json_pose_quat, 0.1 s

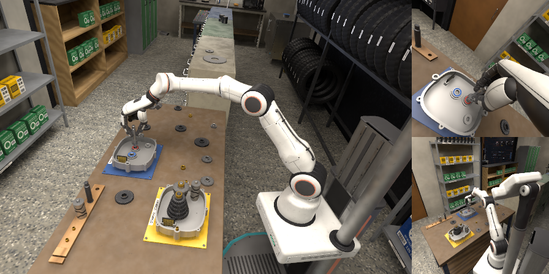R 730 -406 131, 3 0 -100, 99 -12 3, 5, tips 21 52 176, 34 79 178, 9 78 178, -14 61 79, -31 59 72. Base. Camera 612 631 839, -18 -80 -57, -98 15 10
{"arm": {"position": [0.730, -0.406, 0.131], "rotation": [0.009, 0.749, 0.662, 0.013], "gripper": 0.005, "thumb": [0.021, 0.052, 0.176], "index": [0.034, 0.079, 0.178], "middle": [0.009, 0.078, 0.178], "ring": [-0.014, 0.061, 0.079], "little": [-0.031, 0.059, 0.072]}, "base": [0.000, 0.000, 0.000]}

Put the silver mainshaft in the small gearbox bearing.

{"arm": {"position": [0.730, -0.406, 0.128], "rotation": [0.009, 0.749, 0.662, 0.019], "gripper": 0.000, "thumb": [0.022, 0.069, 0.170], "index": [0.031, 0.071, 0.175], "middle": [0.009, 0.071, 0.174]}}
